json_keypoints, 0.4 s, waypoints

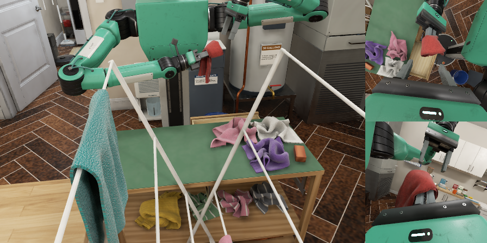R 311 154 1128, -16 96 21, 86 3 51, 4. L 304 216 1196, 5 -34 -94, -99 -16 0, 70. Base. Camera 1498 -81 1531, -85 7 -53, 10 99 -4
{"right": {"points": [330.2, 37.9, 1103.2, 300.5, 153.1, 1122.4, 320.9, 154.0, 1134.5]}, "left": {"points": [297.4, 256.1, 1309.3, 259.3, 208.7, 1196.4, 348.5, 222.7, 1196.6]}, "base": [0.0, 0.0, 0.000]}

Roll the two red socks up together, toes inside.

{"right": {"points": [331.2, 38.0, 1103.7, 301.3, 151.8, 1129.5, 321.3, 155.6, 1127.8]}, "left": {"points": [297.0, 255.7, 1309.5, 258.9, 208.7, 1196.4, 348.1, 222.6, 1196.6]}}
